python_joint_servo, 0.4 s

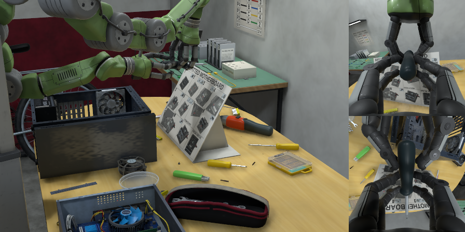R joints -22 50 15 47 137 148 62, 600 90 338, -13 25 -96, 7 97 24, 20, tips 19 -18 145, 18 19 145, -18 19 145, -18 -19 146. L joints -24 -34 32 107 124 37 -69, 551 96 341, 99 -2 -14, -5 -97 -24, 30, tips 18 23 147, 18 -23 146, -18 -23 147, -18 23 147. Torso joints 807. Base. Camera -385 -1315 759, 53 78 -34, 82 -57 -2
right.servo_j([-0.390, 0.881, 0.262, 0.817, 2.396, 2.580, 1.080])
right.gripper.move(0.020)
right.move_thumb(0.019, -0.018, 0.145)
right.move_index(0.018, 0.019, 0.145)
right.move_middle(-0.018, 0.019, 0.145)
right.move_ring(-0.018, -0.019, 0.146)
left.servo_j([-0.419, -0.595, 0.563, 1.862, 2.159, 0.653, -1.199])
left.gripper.move(0.030)
left.move_thumb(0.018, 0.023, 0.147)
left.move_index(0.018, -0.023, 0.146)
left.move_middle(-0.018, -0.023, 0.147)
left.move_ring(-0.018, 0.023, 0.147)
torso.move(0.807)
base.move(0.000, 0.000, 0.000)

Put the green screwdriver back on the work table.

right.servo_j([-0.390, 0.878, 0.267, 0.819, 2.392, 2.585, 1.077])
right.gripper.move(0.005)
right.move_thumb(0.019, 0.007, 0.133)
right.move_index(0.018, -0.016, 0.126)
right.move_middle(-0.018, -0.016, 0.126)
right.move_ring(-0.018, 0.016, 0.126)
left.servo_j([-0.468, -0.675, 0.550, 1.950, 2.082, 0.692, -1.145])
left.gripper.move(0.031)
left.move_thumb(0.019, 0.024, 0.146)
left.move_index(0.018, -0.024, 0.147)
left.move_middle(-0.018, -0.024, 0.147)
left.move_ring(-0.018, 0.024, 0.147)
